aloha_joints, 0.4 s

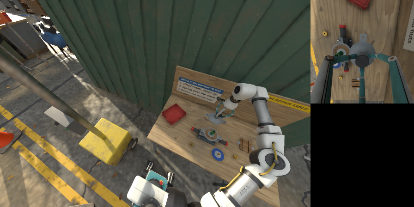R joints 118 33 -107 49 -72 100 -133, 692 -265 208, -2 1 -100, 85 -53 -2, 34, tips 0 -24 198, 20 12 198, -20 11 198. Torso joints 290. Base. Camera 120 22 944, 52 25 -82, 42 -91 -1
[2.051, 0.576, -1.872, 0.863, -1.265, 1.737, -2.317, 0.19, 0.000, -0.024, 0.198, 0.020, 0.012, 0.198, -0.020, 0.011, 0.198, 0.290, 0.000, 0.000, 0.000]

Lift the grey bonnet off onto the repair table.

[1.866, 0.504, -1.889, 0.725, -1.291, 1.567, -2.388, 0.11, 0.000, -0.006, 0.193, -0.001, -0.003, 0.190, 0.001, -0.001, 0.190, 0.290, 0.000, 0.000, 0.000]
